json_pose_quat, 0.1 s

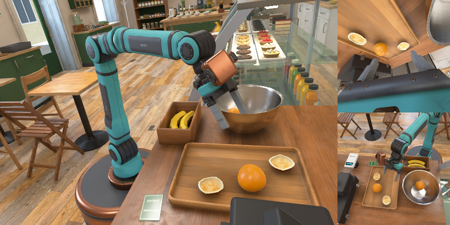R 698 -361 1065, 45 -26 -85, 48 88 -1, 90. Camera 716 -955 1394, -30 84 -45, 95 27 -14
{"arm": {"position": [0.698, -0.361, 1.065], "rotation": [0.261, 0.239, 0.933, -0.071], "gripper": 0.090}}

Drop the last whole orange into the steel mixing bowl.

{"arm": {"position": [0.702, -0.423, 1.029], "rotation": [0.295, 0.272, 0.911, -0.091]}}
